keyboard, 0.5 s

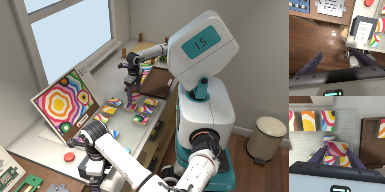R -57 864 1125, 0 100 0, 51 1 86, 81. L -142 752 467, 0 100 0, 7 0 100, 128. Base. Camera 1805, 0 61 79, 100 -1 0

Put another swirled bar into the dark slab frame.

R> a5 w103 e48 x10
